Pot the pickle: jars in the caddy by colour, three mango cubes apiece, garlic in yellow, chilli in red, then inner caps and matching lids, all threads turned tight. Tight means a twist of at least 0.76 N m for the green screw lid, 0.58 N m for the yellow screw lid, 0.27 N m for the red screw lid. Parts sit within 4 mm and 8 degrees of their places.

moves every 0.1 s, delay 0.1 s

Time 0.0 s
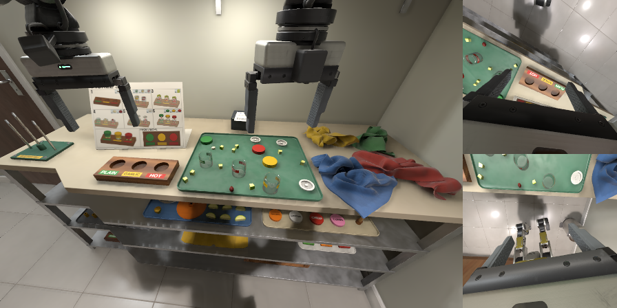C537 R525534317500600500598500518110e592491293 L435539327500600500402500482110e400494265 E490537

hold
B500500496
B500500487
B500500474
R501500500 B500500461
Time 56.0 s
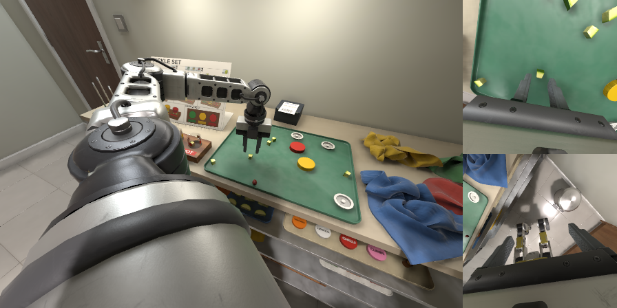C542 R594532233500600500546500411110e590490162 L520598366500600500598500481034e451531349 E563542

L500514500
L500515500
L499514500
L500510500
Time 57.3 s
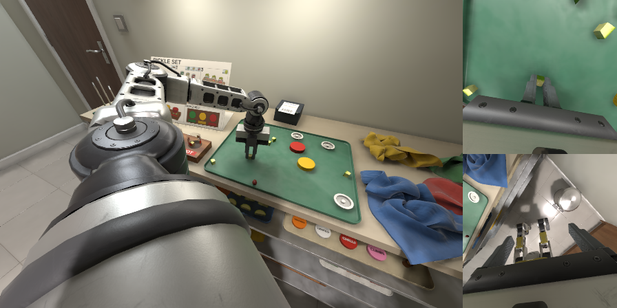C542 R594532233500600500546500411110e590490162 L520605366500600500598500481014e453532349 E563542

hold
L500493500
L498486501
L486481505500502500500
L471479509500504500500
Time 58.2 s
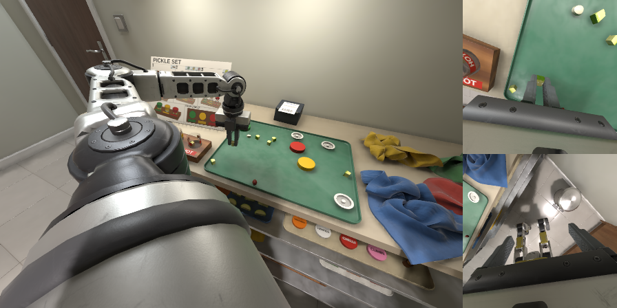C542 R594532233500600500546500411110e590490163 L500592372500600500596500473014e437530342 E563542

L444486518499508500500
L444488518500507500500
L449491516501506500500
L456496514500505501500e486503484
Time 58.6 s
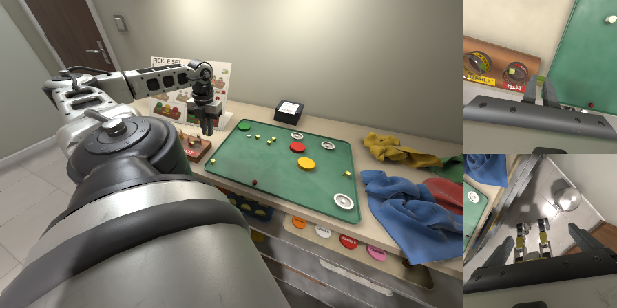C542 R594532233500600500546500411110e590490162 L477587379501600500593499463014e425532331 E563542

L472504509500503501500
L488509504
L496507501500501501500
hold
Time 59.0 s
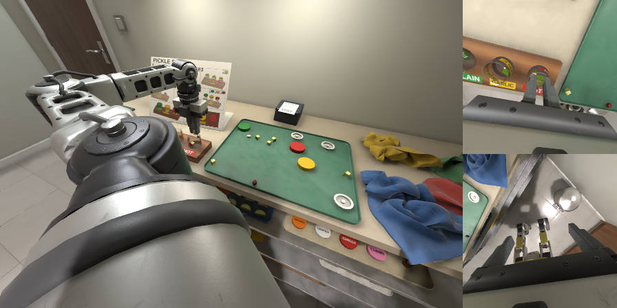C542 R594532233500600500546500411110e590490162 L466588382500600500591500459014e421533327 E563542

hold
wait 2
L501502500
L502504500500500500516
L501504500
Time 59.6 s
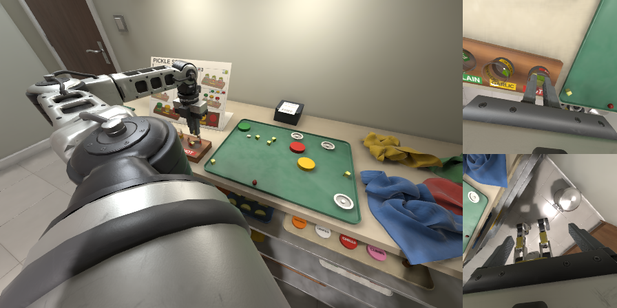C542 R594532233500600500546500411110e590490162 L466589382500600499591500459014e421533327 E563542

hold
hold
L501499500
L505495500
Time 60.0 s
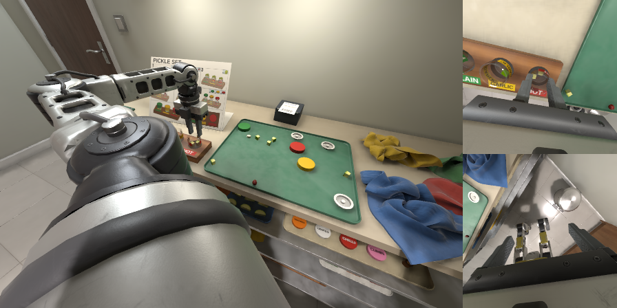C542 R594532233500600500546500411110e590490162 L466590382500600499591500459030e421533327 E563542

L514491501
L532493502500502500500
L551497503500503500504
L562501504500503500500
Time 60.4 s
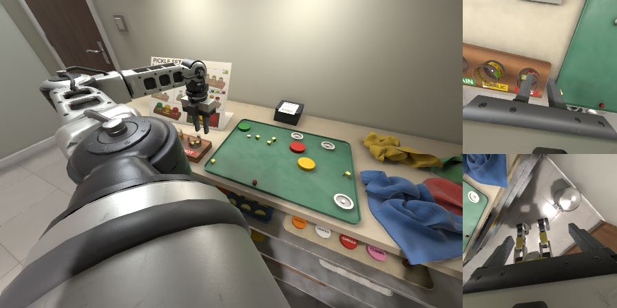C542 R594532233500600500546500411110e590490163 L476587383500600500590500457030e424532331 E563542

L566504505500503500500
L567506505500504499500
L567508504500504499500
L566509504501503500500
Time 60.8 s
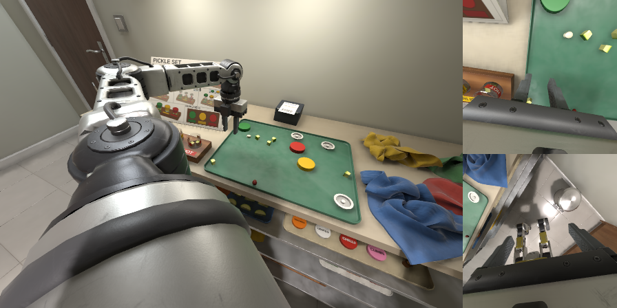C542 R594532233500600500546500411110e590490162 L504589385500600499588500452034e442530344 E563542

Re500500500 L566510504501503500500e557498520
L564511504500504499500e558498515
L559512505501503499500e556500509
L543514503501502500500
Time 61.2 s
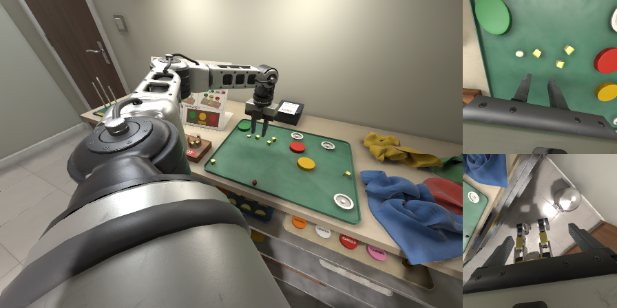C542 R594532233500600500546500411110e590490162 L532593387500600499585500448034e466530353 E563542

L526511502
L511506502500501499500
L503502501
hold
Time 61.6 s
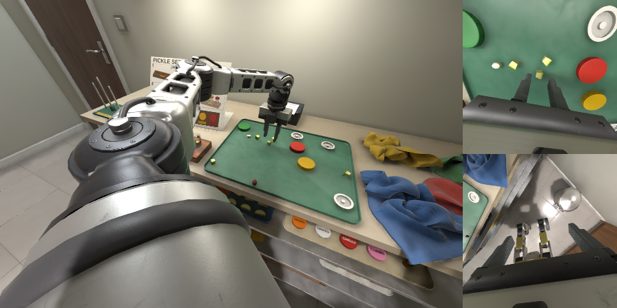C542 R594532233500600500546500411110e590490162 L542597388500600500585500447034e480531354 E563542

hold
L500500500
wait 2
L499504500
L499509500
L499514500
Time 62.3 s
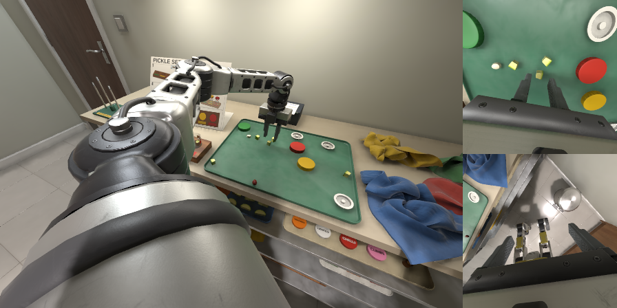C542 R594532233500600500546500411110e590490162 L542598388500600500585500447034e479531354 E563542

L499516499
L499514499
L500510500
L500506500
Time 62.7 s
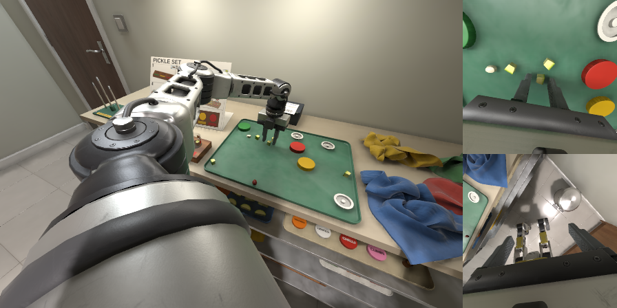C542 R594532233500600500546500411110e590490162 L542604388500600500585500447034e480533354 E563542

hold
hold
L500499500500500500477
hold
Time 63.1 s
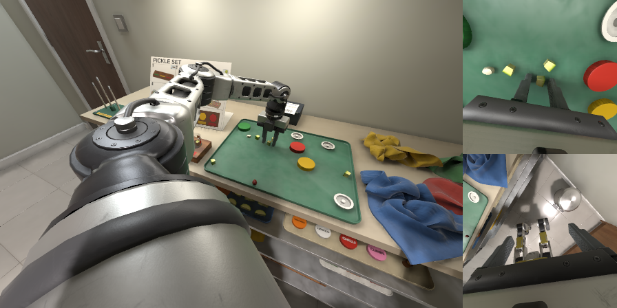C542 R594532233500600500546500411110e590490162 L542605388500600500585500447034e480534354 E563542

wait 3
L500500500500500500497
hold
hold
L500493500
L497486500
